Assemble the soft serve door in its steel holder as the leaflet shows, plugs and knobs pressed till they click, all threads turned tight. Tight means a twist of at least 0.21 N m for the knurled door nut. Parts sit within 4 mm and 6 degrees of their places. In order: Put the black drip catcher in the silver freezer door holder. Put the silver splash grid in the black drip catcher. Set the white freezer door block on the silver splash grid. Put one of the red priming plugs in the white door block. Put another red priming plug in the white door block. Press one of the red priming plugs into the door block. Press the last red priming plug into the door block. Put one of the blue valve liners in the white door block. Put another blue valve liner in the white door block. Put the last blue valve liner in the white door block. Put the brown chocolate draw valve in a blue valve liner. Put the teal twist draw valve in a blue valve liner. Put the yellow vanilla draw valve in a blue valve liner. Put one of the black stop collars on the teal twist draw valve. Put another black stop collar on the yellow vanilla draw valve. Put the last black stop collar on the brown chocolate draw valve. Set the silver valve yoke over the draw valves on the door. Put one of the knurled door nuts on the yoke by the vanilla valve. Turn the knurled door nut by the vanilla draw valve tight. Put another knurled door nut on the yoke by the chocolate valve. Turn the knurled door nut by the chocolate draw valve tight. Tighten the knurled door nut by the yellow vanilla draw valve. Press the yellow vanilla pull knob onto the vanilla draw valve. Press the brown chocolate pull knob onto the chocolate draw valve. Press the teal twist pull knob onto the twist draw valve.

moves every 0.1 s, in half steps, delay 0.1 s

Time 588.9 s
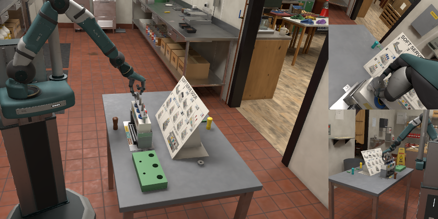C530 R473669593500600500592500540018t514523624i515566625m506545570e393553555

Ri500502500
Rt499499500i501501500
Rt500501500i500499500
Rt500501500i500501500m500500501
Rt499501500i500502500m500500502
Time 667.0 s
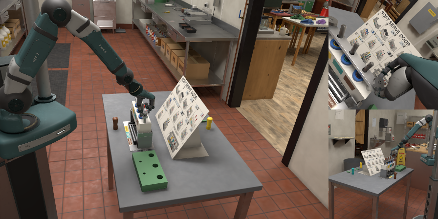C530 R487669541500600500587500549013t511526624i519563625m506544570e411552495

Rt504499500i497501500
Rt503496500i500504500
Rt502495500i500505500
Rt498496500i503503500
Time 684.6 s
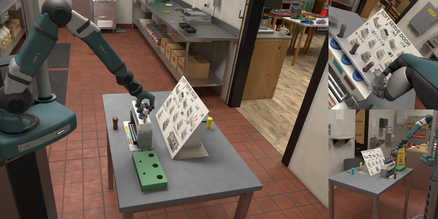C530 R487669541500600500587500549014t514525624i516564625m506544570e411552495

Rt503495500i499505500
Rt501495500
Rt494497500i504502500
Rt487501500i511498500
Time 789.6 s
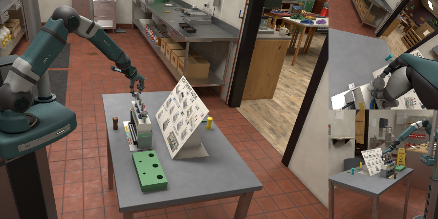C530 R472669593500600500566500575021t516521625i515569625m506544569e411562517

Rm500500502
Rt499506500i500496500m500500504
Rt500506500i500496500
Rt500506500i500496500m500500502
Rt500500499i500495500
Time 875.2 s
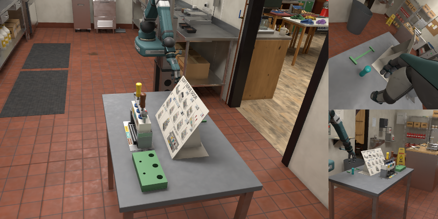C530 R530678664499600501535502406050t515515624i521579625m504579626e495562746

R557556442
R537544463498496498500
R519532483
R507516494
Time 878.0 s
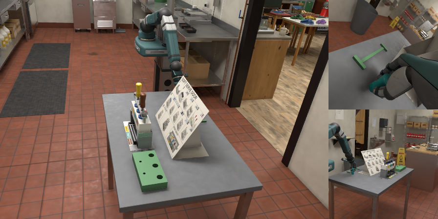C530 R543709650500600500539500408019t515526625i521560626m504559626e506590728

Rt501513497i499493497m500499498
Rt501511498
Ri499492498m500496499
hold
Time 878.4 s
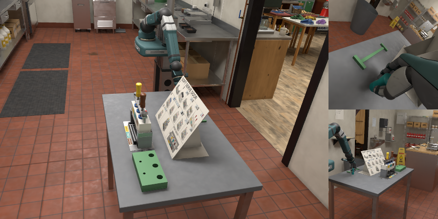C530 R543709650500600500539500408017t515528624i521560625m504560625e506590728

Rm500496499
Rt500511497i500492497
hold
Rt501512497
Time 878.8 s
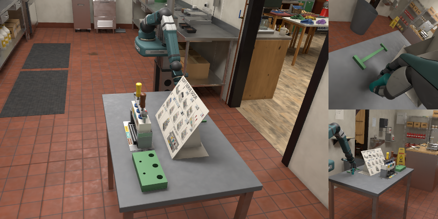C530 R543709650500600500539500408016t515528625i521559626m504560626e506590728

hold
R498490500
R494472499500502500500t501513496i499492497m500496498
R476448493500506500500
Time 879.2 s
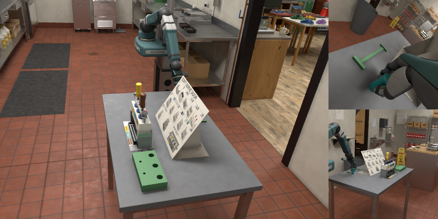C530 R542708650500600500539500408016t515528624i522559626m504560626e505590728

R448426487500510500500i499491497
R428408479500512500500
R417400478500514500500t501514496
R415398476502516500500
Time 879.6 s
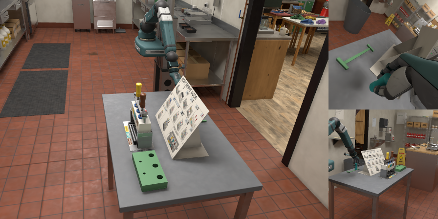C530 R531691647500600500532500405016t515529624i521559626m504560625e499579732

R415398476502516502500
R415398476500514502500
R413396477500514500500
R417404478500514500500
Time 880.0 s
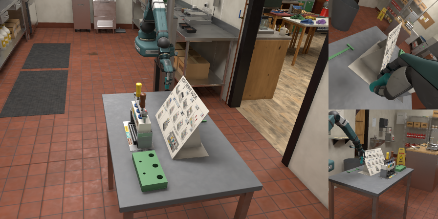C530 R514669642500600500521500402016t515529624i521559626m504560625e489567739

R428416479500512500500
R443436484500510500500
R460458488500506500500
R476478493
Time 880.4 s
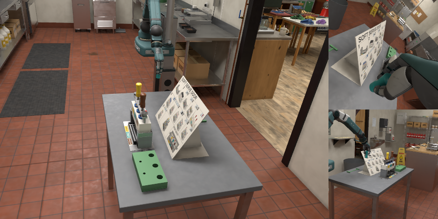C530 R500652638500600500512500401016t515529624i521559626m504560625e483561744

R489492498
R498498498500500500500
R500502500
hold
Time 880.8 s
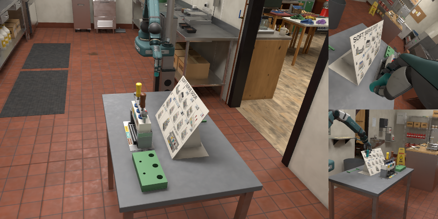C530 R499650637500600500512500401016t515529624i521559626m504560625e482560745

hold
hold
B504500500
B512500501
B521500502
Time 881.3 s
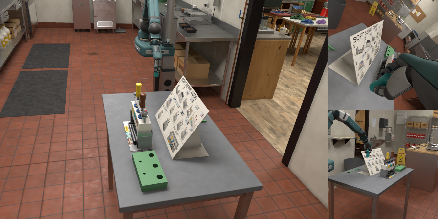C530 R498651637500600500512500401016t515529624i521559626m504560625e481560744

R494502499 B529500504
B537500505
B544500506
B551500506
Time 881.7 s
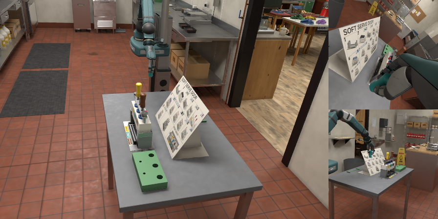C530 R488651634500600500512500401016t515529624i521559626m504560625e470560741

B557501507
B562501507
B566500506
B569500505
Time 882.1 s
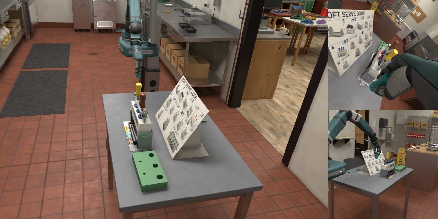C530 R469651628500600500515500401016t515529624i521559626m504560625e449560735

B571501507
B572501508
B572501506
B571500506
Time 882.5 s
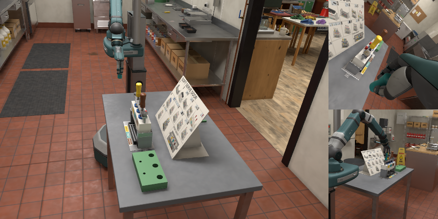C530 R443651620500600500516500401016t515529624i521559626m504560625e422560726

B569500506
B566501507
B562501507
B557500505
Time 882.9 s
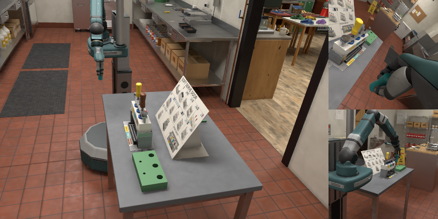C530 R418651611500600500518500402016t515529624i521559626m504560625e395560716

B551500503
B544500505
B536500504
B528500503
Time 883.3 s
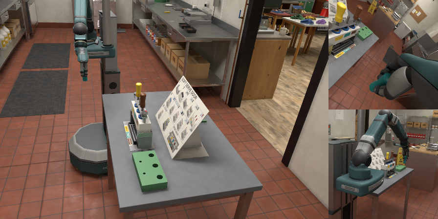C530 R400651604500600500520500402016t515529624i521559626m504560625e375560709

B520500502
B512500502
B505500502
B504500505
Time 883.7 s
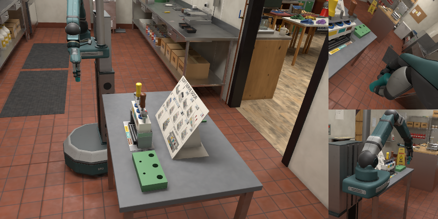C530 R392651601500600500520500402016t515529624i521559626m504560625e367560706

B508500512
B513500521
R498502500 B518501529
B523501537
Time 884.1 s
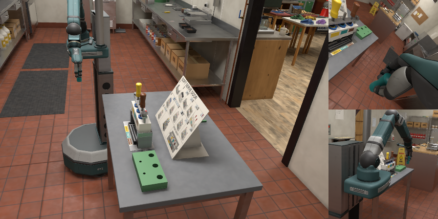C530 R395651601500600500524500403016t515529624i521559626m504560625e366560705

B527501543
B532502550
R500500500 B536502557
B539502561
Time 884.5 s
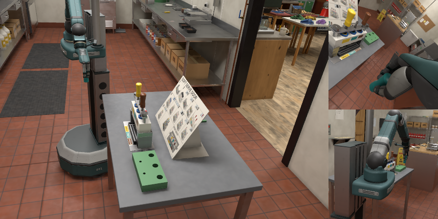C530 R405651601500600500536500407016t515529624i521559626m504560625e363560700

B542503566
R500502500 B546503572
B548504575
B550504578
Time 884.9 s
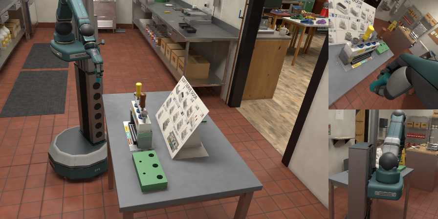C530 R421650604500600500553500415016t515529624i521559626m504560625e360560693

R502502501 B552504580
B553504582
B554505585
B554505585
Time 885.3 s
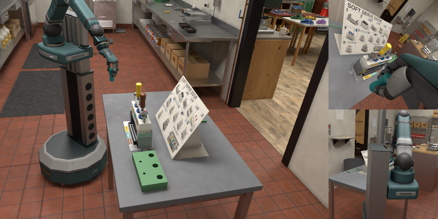C530 R439650611500600500572500431016t515529624i521559626m504560625e358560683

B554505583
B553504581
B552504581
B550504579
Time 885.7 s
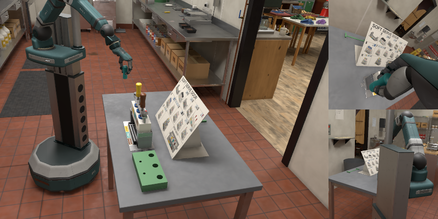C530 R455650623500600500587500451016t515529624i521559626m504560625e359560672

B548504576
B545504571
B543504567
B540503561
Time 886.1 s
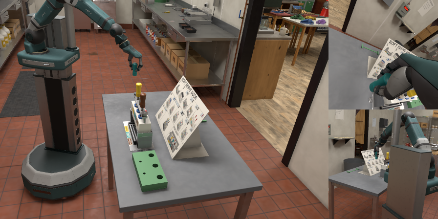C530 R467650637500600500596500472016t515529624i521559626m504560625e362560663

R500502500 B536503555
B532502549
B528502541
B523502534
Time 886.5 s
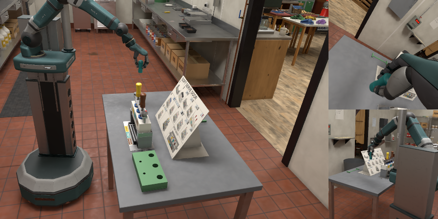C530 R474651649500600500599500490016t515529624i521559626m504560625e366560657

R497500499 B519502528
B514501520
R500502500 B509501512
R499502498 B504501506
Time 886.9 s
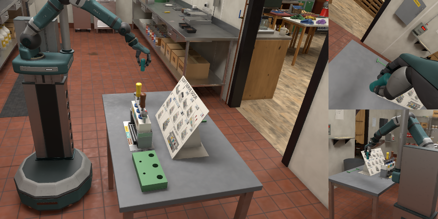C530 R476650655500600500600500498016t515529624i521559626m504560625e368560653

hold
hold
R502496482500504500500 B500500500
R506490459500508500500
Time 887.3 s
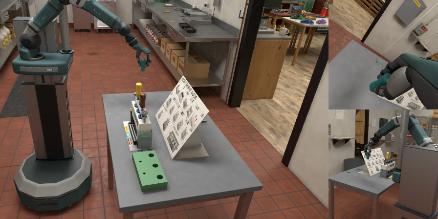C530 R476651655500600500600500499016t515529624i521559626m504560625e368560652

R511480426501514502500
R516472398501518502500i499490497m501495498
R519466382500520500500
R518466374500522500500
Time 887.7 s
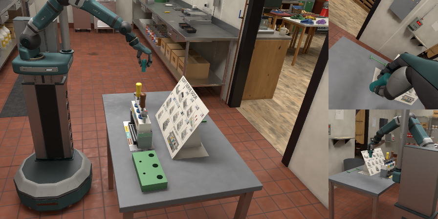C530 R479646641499600501599501490016t515529624i521559626m504560625e369561648

R514468369500522500500
R509472369501522502500
R501474368501522502500
R494480366500522500500
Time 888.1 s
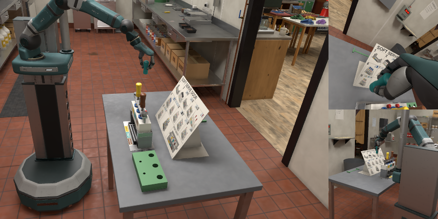C530 R483639615498600502597502474016t515529624i521559626m505560625e372565638

R487482366500522500500
R485488367500520500500
R485508371500520500500
R484532380500518500500
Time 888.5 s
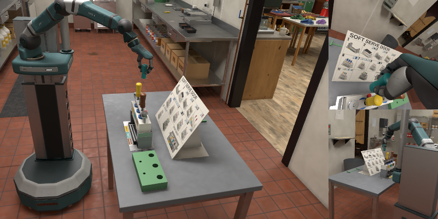C530 R482635588498600503591503459016t515529624i521559626m505560625e374571628

R485558414500514500500
R490572450
R495562481
R497542492
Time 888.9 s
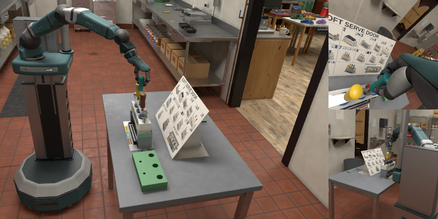C530 R479645569498600504587504451016t515529624i521559626m505560625e376579619

R499520498
hold
hold
R498502501
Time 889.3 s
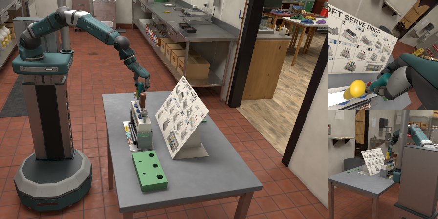C530 R479651568498600503587503451016t515529624i521559626m505560625e377581618

hold
hold
R500500500500502500500
R501504497501502497500
R501510497501504497500
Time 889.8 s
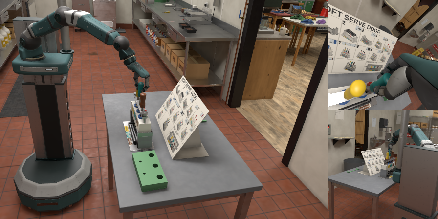C530 R479651568499600504587503450016t515529624i521559626m505560625e377581619

R501514497
R500514500t502514497
R500514500
R498512501
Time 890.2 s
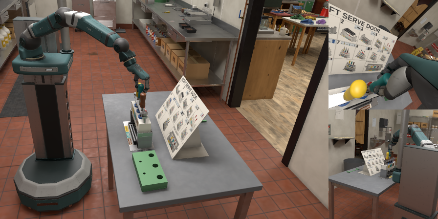C530 R480653568500600504586503449016t515529624i521559626m505560625e377582618

R498512501
R500512500
R500514500
R500512500
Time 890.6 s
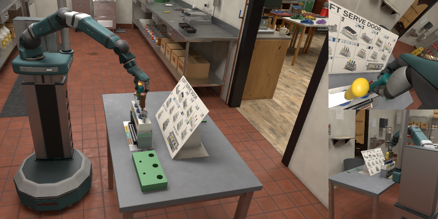C530 R480656568500600504586503449016t515529625i521559626m505560625e377582618

R498512501
R498512501
R500512500
R500512500
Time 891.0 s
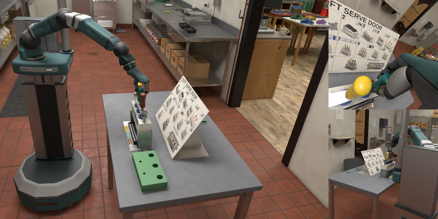C530 R480658568500600504586502449016t515529625i521559626m505560625e378583618

R500512500
R500502500500500500500
hold
hold
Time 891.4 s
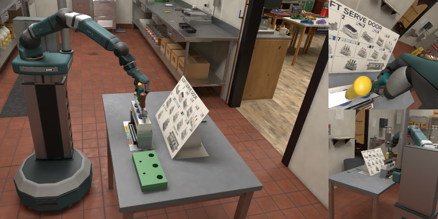C530 R480658568500600504586502449016t515529625i521559626m505560625e378583618

hold
hold
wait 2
Rt502521493i499486495m500494498
Rt503526491i499483493m500492497
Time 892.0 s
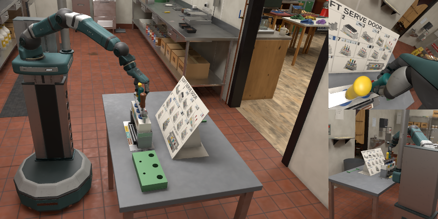C530 R480658568500600504586502449016t515529625i521559626m505560625e378583618

R500506500t503527490m500492496
R498508501t503527490i499481492m500490496
R498512501
R500514500
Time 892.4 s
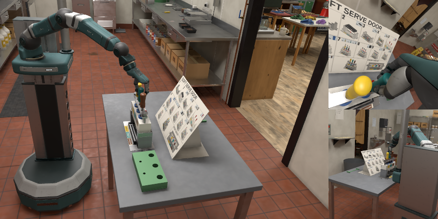C530 R480658568500600504586502449014t516530624i521559626m504559625e378583618

R500516500501500502500
R500518500
hold
hold
hold
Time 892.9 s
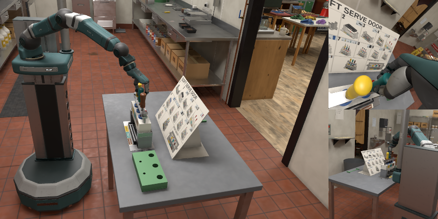C530 R480658568500600504586502449014t516530624i522558626m503559625e378583618

R502504499500500500500
hold
hold
R500504500
R500502500
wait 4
Rt501514496i499490497m501496498
Rt500501500i500499500m500499500
Rt500498500i500502500m500502500
Rt500496500i500504500m500504500
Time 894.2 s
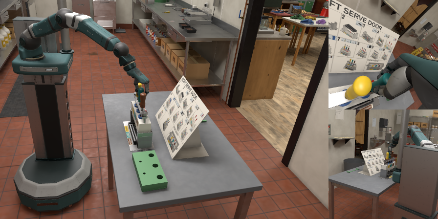C530 R480658568500600504586502449017t516528625i522559626m504559626e378583618

Rt500491499i500513499m500512499
Rt500489499i500515499m500515499
Rt500495500i499510500m500510500
hold
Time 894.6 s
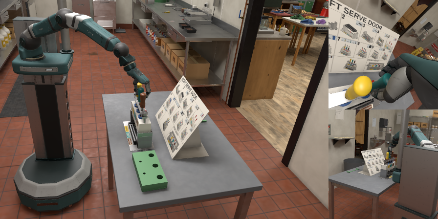C530 R480658568500600504586502449040t515518624i522573625m504573625e378583618

Rt500502500
Ri500499500
R500496500
R498488501501500502500
R496460499
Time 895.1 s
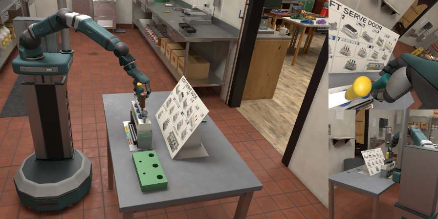C530 R480658568500600504586502449040t516520624i521574626m504574625e378583618

R490422495
R469412479500504500500t500488500i500512499m501512500
R435432458497508499500t500476500i500524499m501524500
R410460439497512499500t500471499i500526500m500529500
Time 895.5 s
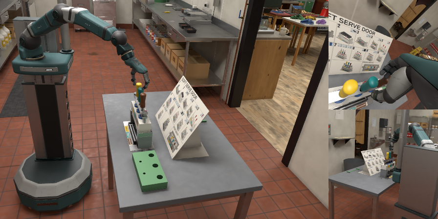C530 R475643565500600503585502447053t515513624i521581625m504581625e374578618

R399480433496514501500
R402490436496512501500i500509498
R415496444496512501500
R434498454498510501500t500499500
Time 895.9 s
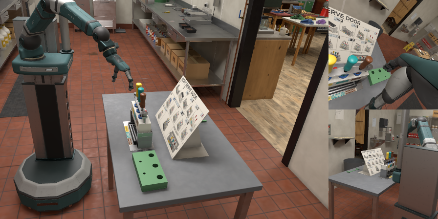C530 R456638552501600501580500440096t515488623i521602625m504606625e362566617

R456498467499506503500
R476500481
hold
hold
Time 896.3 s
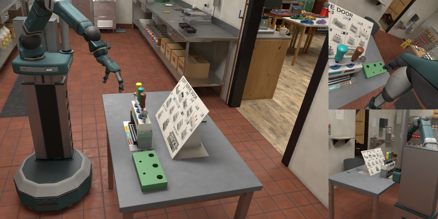C530 R448638546500600500577500437096t515488623i521602626m504606625e358563616

hold
hold
hold
hold
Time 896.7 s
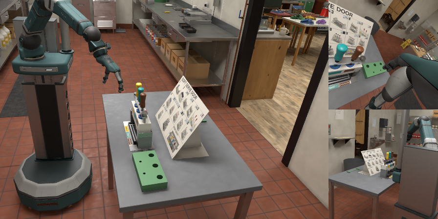C530 R448638546499600500577500437096t515488623i521601626m504606625e357563616

hold
hold
hold
